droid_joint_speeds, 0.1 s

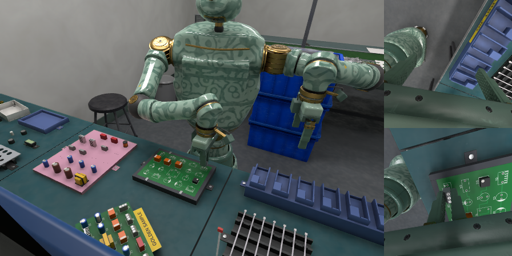R joints 73 5 -67 90 115 -139 52, 459 22 44, -1 0 -100, 97 -24 -1, 12. L joints 97 69 -72 122 145 -130 12, 405 311 171, -1 0 -100, 100 1 -1, 110. Torso joints 285. Base. Camera 1070 102 574, -82 -17 -54, -21 98 2

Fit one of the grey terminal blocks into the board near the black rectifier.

[-0.09, 0.01, 0.02, 0.04, -0.13, 0.02, -0.08, 0.93, 0.00, 0.00, 0.00, 0.00, 0.00, 0.00, 0.00, 0.00, 0.000, 0.000, 0.000, 0.00]
